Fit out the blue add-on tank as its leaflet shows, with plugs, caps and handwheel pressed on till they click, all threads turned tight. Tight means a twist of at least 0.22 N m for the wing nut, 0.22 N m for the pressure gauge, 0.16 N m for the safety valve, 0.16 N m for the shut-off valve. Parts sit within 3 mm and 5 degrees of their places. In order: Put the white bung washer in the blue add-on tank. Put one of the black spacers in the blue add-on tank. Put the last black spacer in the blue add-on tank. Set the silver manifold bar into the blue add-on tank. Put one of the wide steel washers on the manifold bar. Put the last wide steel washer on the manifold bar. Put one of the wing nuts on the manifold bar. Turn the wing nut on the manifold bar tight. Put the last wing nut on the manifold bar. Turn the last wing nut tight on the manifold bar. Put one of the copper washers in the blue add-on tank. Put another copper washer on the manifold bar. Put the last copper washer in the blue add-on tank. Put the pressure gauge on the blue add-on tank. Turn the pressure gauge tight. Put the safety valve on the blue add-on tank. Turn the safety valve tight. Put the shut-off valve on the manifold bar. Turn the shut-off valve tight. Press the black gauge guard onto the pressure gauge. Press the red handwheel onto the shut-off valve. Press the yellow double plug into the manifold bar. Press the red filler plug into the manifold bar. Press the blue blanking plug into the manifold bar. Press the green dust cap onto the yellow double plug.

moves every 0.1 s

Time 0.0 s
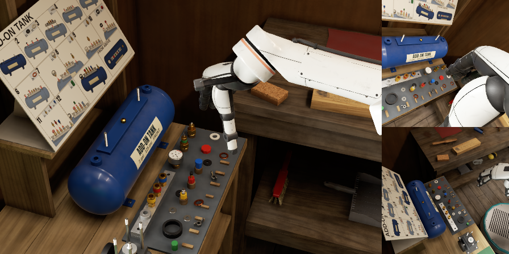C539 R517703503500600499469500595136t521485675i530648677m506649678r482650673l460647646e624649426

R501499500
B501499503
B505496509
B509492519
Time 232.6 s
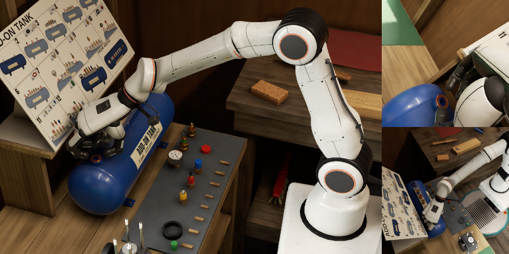C539 R438765545486599504405487472022t524536655i524597656m509562605r486557594l470555585e562657521

R521476504498500492500
R530478506497500489500
R528485506498500491500
R522492504499500493500
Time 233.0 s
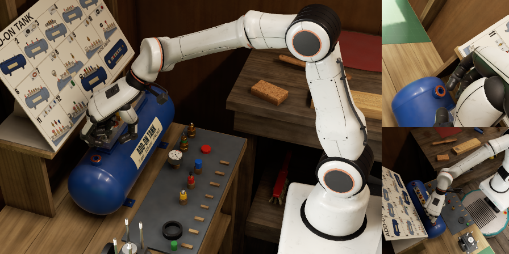C539 R449757548497600501404498472022t524536655i524597656m509562605r486557594l470555585e568654520

R512498501
hold
hold
R501500498499500499500
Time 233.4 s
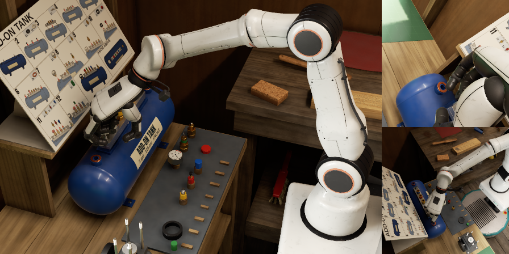C539 R451757548500600500404500472022t524536655i524597656m509562605r486557594l470555585e569654519

hold
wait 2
Rt501497505i499505507
Rt500483517i497521519
Rt501465521i497539520
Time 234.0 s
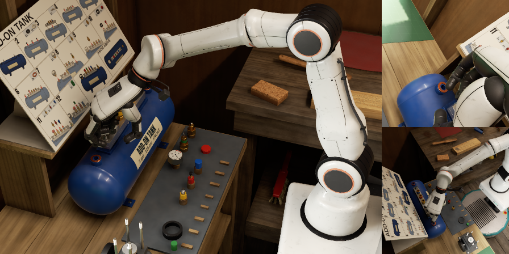C539 R451757548500600500404500472031t524531662i522605666m509562605r486557594l470555585e569654520

Rt499456514i500538511
Rt499468504i501528500
Rt498484499
Rt498494498i500505499
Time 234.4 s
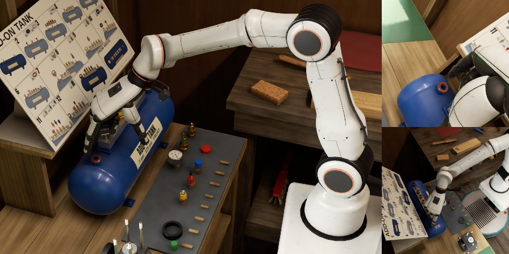C539 R451757548500600500404500472096t523487676i521647676m509562605r486557594l470555585e569654520

hold
hold
R502489500501503500500t500506502i500497501
R505478503501507500500t500512502i500492502
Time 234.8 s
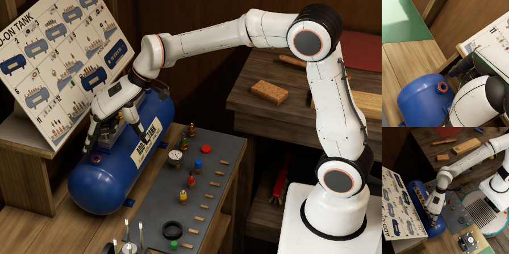C539 R451755548500600500403500474098t521486675i521648676m509562605r486557594l470555585e570654519

R513469511500513500500t500514501i500489502
R523468520500518500500t500510500i500489501
R532478530500524500500t500508499i500489500
R537495535500527500500t500511500i500490500
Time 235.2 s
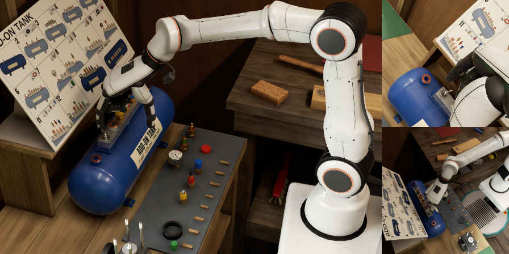C539 R460743557500600499400500501075t522501677i521633678m509562605r486557594l470555585e581650514

R537508535501529499500t500511500i500490500
R533515531501527499500t500512500i500490500
R528519526501525499500t500510500i500490500
R524520522502523499500t500509500i500490500
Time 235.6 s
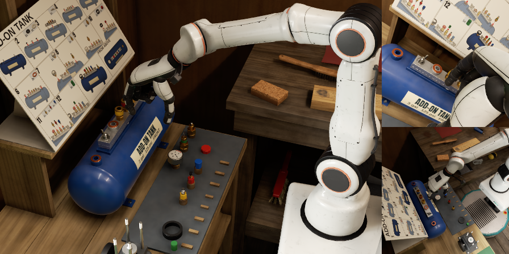C539 R475749572499600498409500542054t522516677i521620678m509562605r486557594l470555585e590649510

R519521518502520499500t500498500i500501500
R518522516502519499500t500502500i500497500m500500499r500500499l500500499
R516522514502518499500t499500500m500500501r500500501l501500500
R514523512501517499500t500504500l501500500
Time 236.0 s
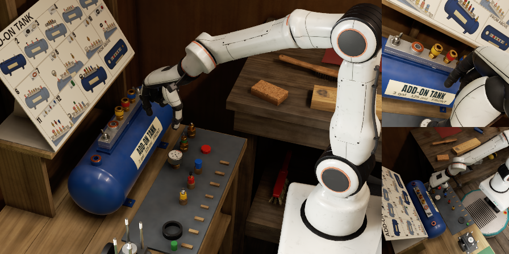C539 R482758579499600499425500567049t521518677i521615678m509562605r486557593l470555584e590649510

R513525511501517499500t500504500i500495500m500500501r500500501l500500501
R513526510502517498500t500503500i500497500m500500499r500500499l500500499
R512528509502516499500t500506499i500493499m500500496r500500496l500500497
R511531509501516499500t500500499i500498500m500500499r500500499l501500500
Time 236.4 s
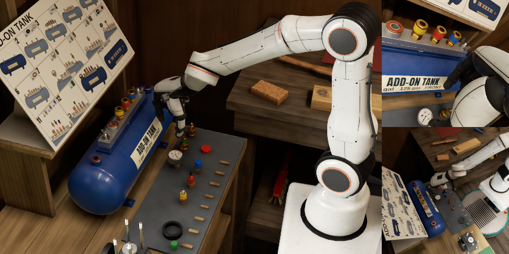C539 R488770584499600499445501583042t521523677i521610678m509562604r486557593l470555584e585650513

R509534507501516499500t500501500i500500499m500500501r500500501l500500501
R507536505501516499500t500498500i500502500
R506536503501514500500
R504531502501510500500
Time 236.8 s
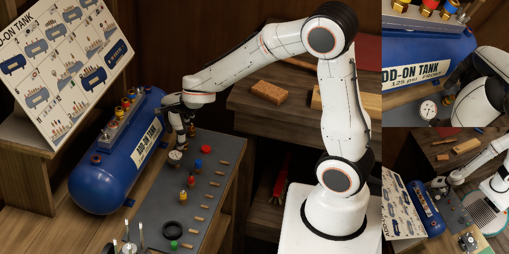C539 R491785588500600499465501594042t521523676i521610678m509562605r486557593l469555584e575652519

R503526500501506499500
R501520499501503499500
R501510498501501500500
hold
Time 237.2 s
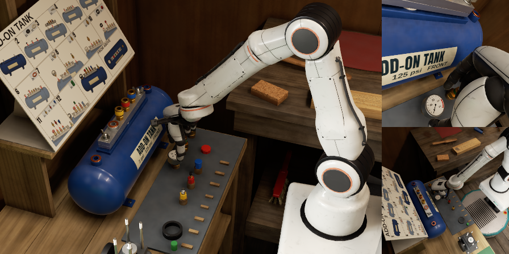C539 R491794588500600499471501596042t521522676i521610678m509562605r486557594l469555584e568655522

hold
hold
R500507499
R500514499
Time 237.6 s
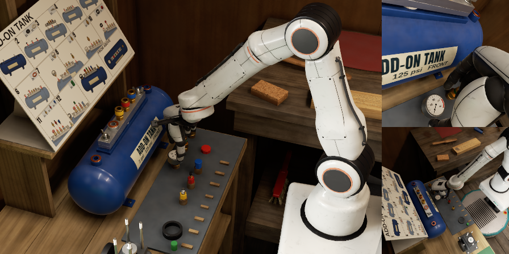C539 R491795588500600500471500596042t521522676i521610678m509562605r486557594l469555584e568655522

R500515499
R500511499t500504500i500498500
R501510499t500506500i500495500
R501509499
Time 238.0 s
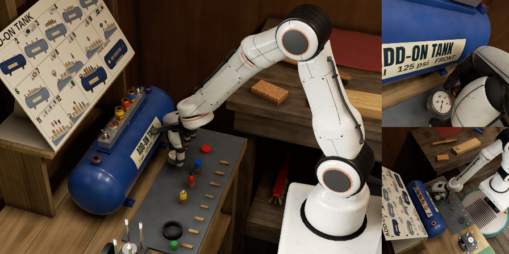C539 R491801588500600499471501596038t521525676i521608678m509562605r486557594l469555584e564657525

R501505499t500505500i500495500
R501501499t500504500i500496500
Rt500504500i500496500
Rt500503500i500496500
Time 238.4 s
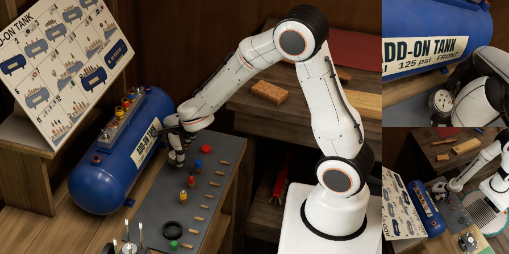C539 R491802588500600500471501596029t521532676i522602678m509562605r486557594l469555584e563657525

Rt500503500i500496500
Rt500503500i500496500
Rt500503500i499495500
Ri500496499
Rt501512498i501487497m500500496r500501497l501501497
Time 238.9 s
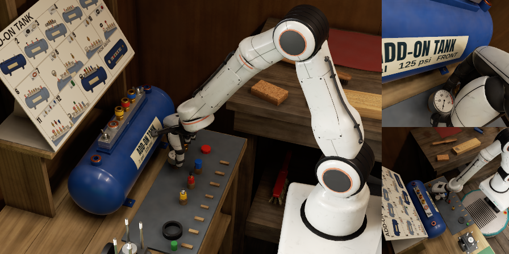C539 R491802588500600500471500596026t521533677i521599678m509562605r486557593l469555584e563657525

R500495499t502522495i503478494m500499495r500500496l501501496
R500490499t502524494i503477494m500500495r500500496
R501485498500499500500t502525494i503476494m500500495r500500496l501501496
R503481498500497500500m500500496r500500496
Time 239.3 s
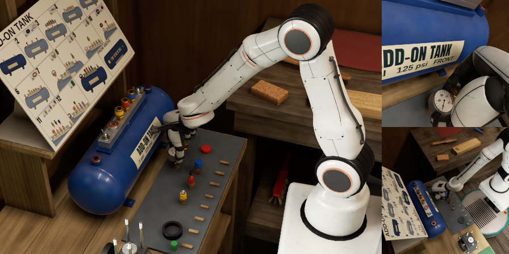C539 R491798588500600500470500595024t522535676i521598678m509562598r486557588l470557579e565656524

R504473496500494500500m500500496r500501496l501501497
R504468493500491500500m500500496r500501496l500501497
R501464490500488500500
R497463488500486500500m500500496r500501496l500501497
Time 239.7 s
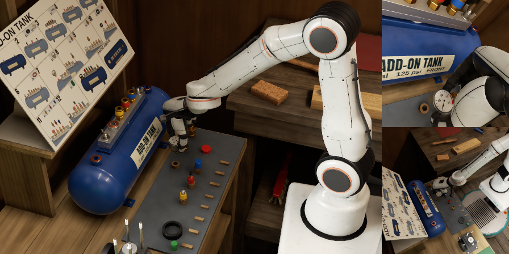C539 R492783585500600500456500590024t522535676i521598678m509562593r486558584l470558576e577652518

R493464487500484500500
R490467486499484500500m500501497r499501497l500501497
R487471486499484500500
R485474485499484500500m500502498r499502498
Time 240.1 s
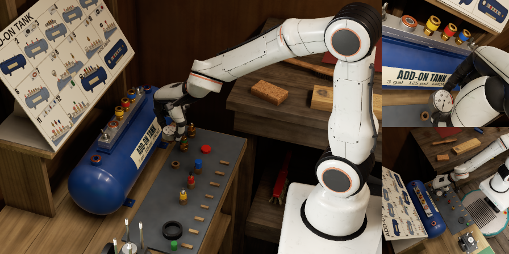C539 R487769579500600501435499576024t522535676i521598678m509563590r486559580l469559573e587649512

R485477485499484500500
R483477484499483500500
R481478484499483500500
R480479483499483500500
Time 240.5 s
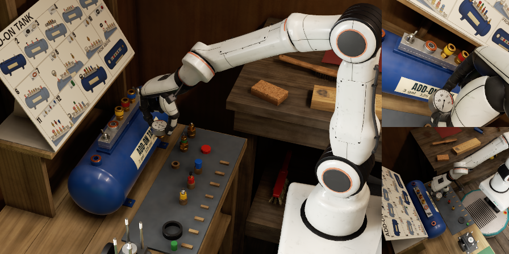C539 R479760573501600501418500557025t522535676i521598678m509564589r485560580l469559572e589649510

R478480482499481500500
R475481481498480501500
R471481479498479501500t501525493r500501499
R467480476499477501500
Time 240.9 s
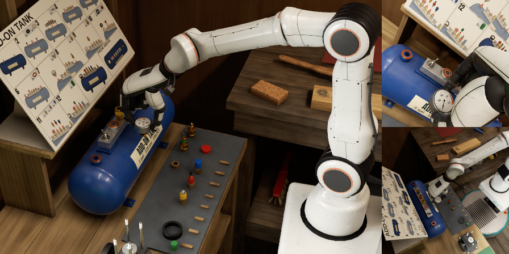C539 R467751564501600501404501529025t522535676i521598678m509564589r486561579l469559572e586649512

R461481472499474500500
R456483470499473500500
R453489469498474501500
R455496470498477501500
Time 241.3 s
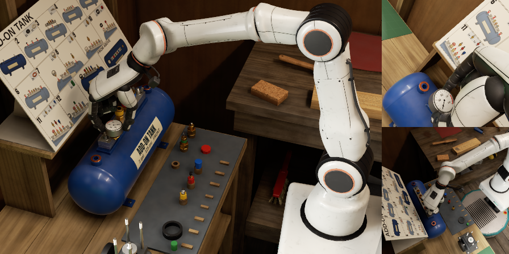C539 R448745552502600501400502490024t521535676i521598678m509564589r486561579l469559572e573652517

R464506476498483501500t500524494i504475493
R473513481498488502500
R484515489499493502500
R493514494499496501500
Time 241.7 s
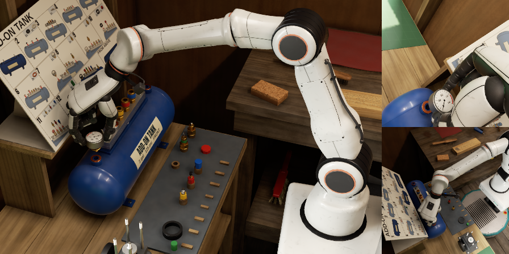C539 R437750546501600501404501474024t520535676i522598678m509564589r486561579l469559572e561657521

R499509497499498501500
hold
hold
hold
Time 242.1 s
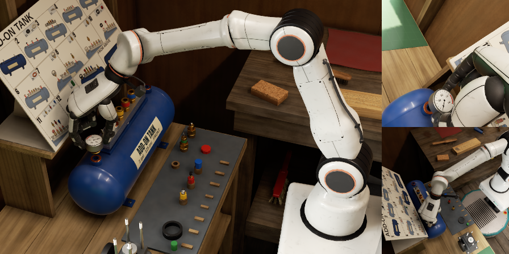C539 R437752545500600500404500473024t520535676i522598678m509564589r486561579l469559572e560658521

R500502499499500500500
R500504499
R501506499499500500500
R501506498
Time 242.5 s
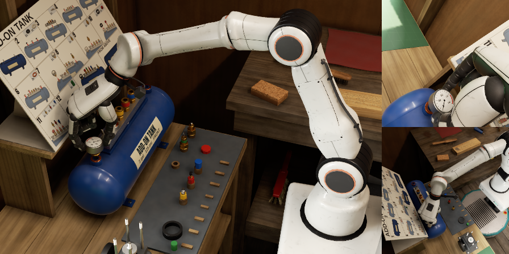C539 R437754545500600499404500473024t520535676i522598678m509564589r486561579l469559572e559658522

R501506498
R501506498
R501507499
R501507499
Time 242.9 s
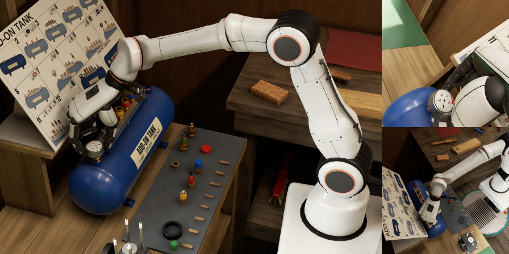C539 R437757545501600499404500473024t520535676i522598678m509564589r486561579l469559572e558659522

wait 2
R501500498t502518496i503481495
R501498497t501506499i501494499
R500495499501500500500t500499500i500501500
R500490502t500499500i500501500
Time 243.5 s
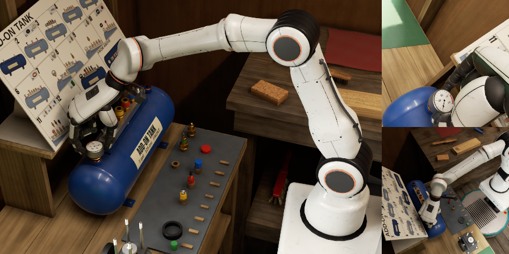C539 R437757545501600499404500473026t520534677i522599678m509564589r486561579l469559572e558659522

R500484502t500499500i500502500
R502483501501500500500t500498500i500502500
R508487501t500495500i500505500m500499503r500499502l500499502
R513492502m500499508
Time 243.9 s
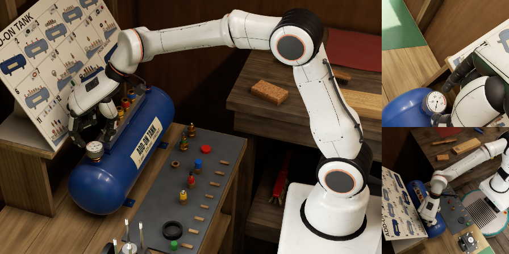C539 R438751547500600500404500473031t520531676i522602678m509564590r486561580l469559572e561657521

R513500502t501497500m500497511r500497509l501497507
R511506503m500498510r500498506l501498504
R507508507t501499500m500500508l501498508
R505507511r500498505
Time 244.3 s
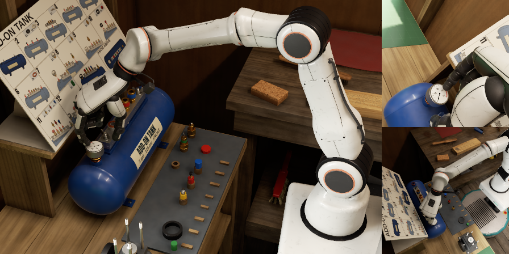C539 R442751549499600500404499473035t521528676i522608678m509561602r486558587l469556579e563656521

R506507513i499497500l501499505
R511507512m499500501r500499504
R514507507i499496500r500501502l501500502
R516506502m500500501r500501502
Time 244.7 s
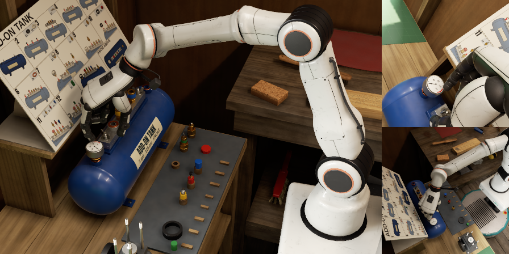C539 R445752554498600499404498473035t521528676i521607678m509562605r486556592l470555584e565656522

R517506497i501495499r500501502
R516506492
R512506487
R508506485i501496500
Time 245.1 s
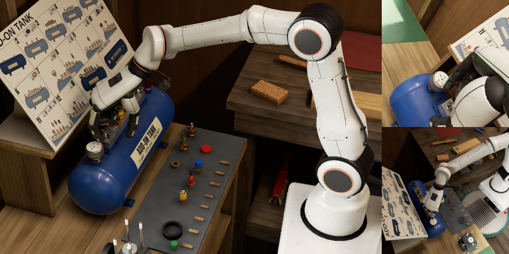C539 R451752552498600500404498473034t521528676i521605677m509562605r486557594l470555585e570654520

R503506484
R499506483i501498501
R494506485
R491506488i501501501
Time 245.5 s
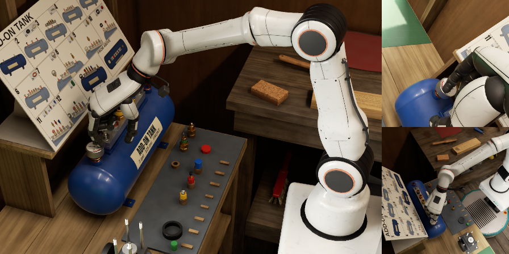C539 R450752546499600500404499473032t521528676i522600677m509562605r486557594l470555585e570653518

R488506493i500504501
R487506498i500507501
R487506504i499509502
R489506510i498511502
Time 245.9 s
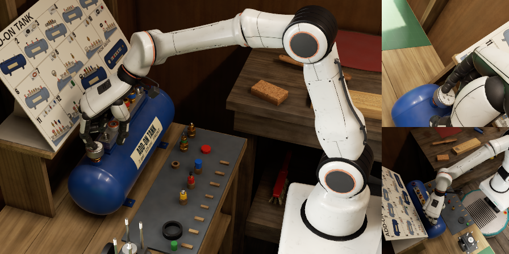C539 R444752545500600499404499472031t521528676i523599677m509562605r486557594l470555585e565655520

R494506514i497510501
R499507515i497508501
R504507513
R508506513
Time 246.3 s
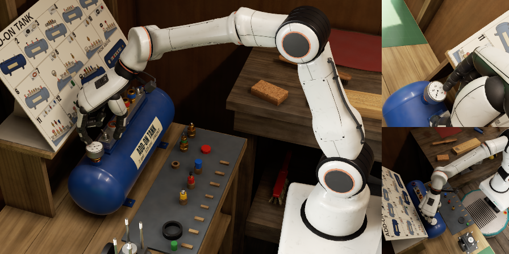C539 R443752551499600499404499472035t521528676i521606678m509562605r486557594l470555585e563657522

R512506510
R515507505
R517507500
R516506496i500496499
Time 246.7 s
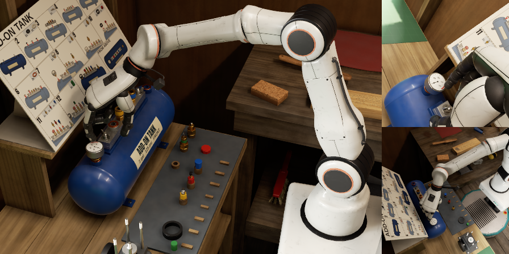C539 R448752554498600499404498473039t521528676i519615679m509562605r486557594l470555585e567655522

R514506490i501492499
R511506485i502491499
R506506482i503492499
R501506482i503494500
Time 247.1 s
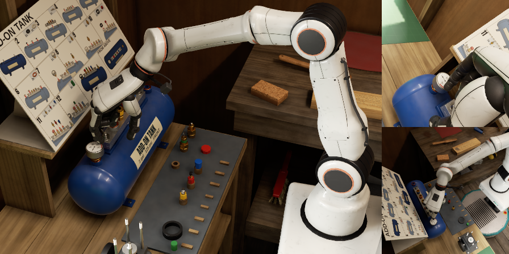C539 R452752550498600500404498473035t521528676i520607677m509562605r486557594l470555585e571653519

R496505484i502495500
R492505487
R489506491i501498501
R487505495
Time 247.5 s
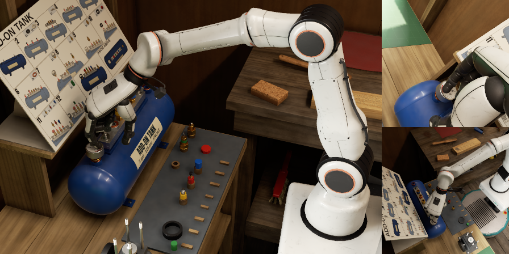C539 R448752545499600500404499473031t521528676i522599677m509562605r486557594l470555585e569654519

R487505500i501504501
R488505506i499509502
R492505511i498511502
R496506514i498511502
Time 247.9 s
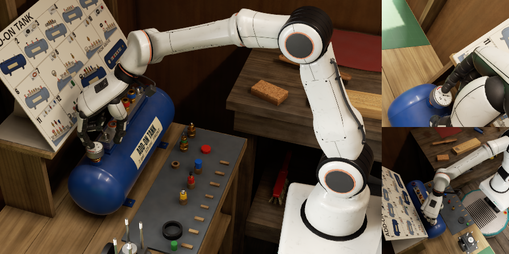C539 R443752547500600499404500472032t521528676i523600678m509562605r486557594l470555585e564656521

R499506509i498509501
R500506503i498509501
Ri497509501
hold
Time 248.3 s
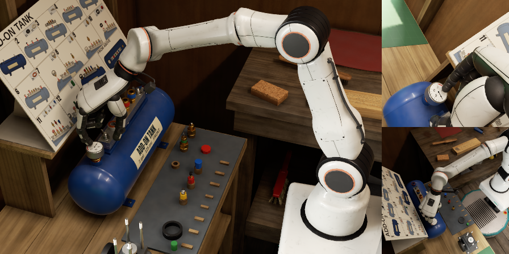C539 R442752549499600499404499472033t521528676i522602678m509562605r486557594l470555585e563657522

Ri497510500
hold
Ri498511500
R502505502i498511501
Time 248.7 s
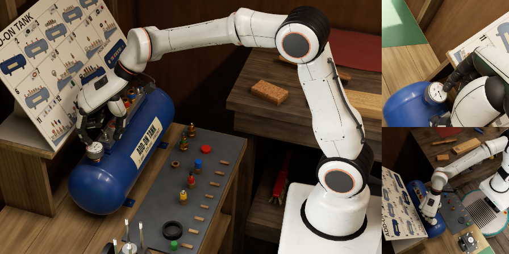C539 R442752550499600499404499472034t521528676i521603677m509562605r486557594l470555585e563657522

R504506507
R507506511i498510501
R512506511i498508501
R514506506
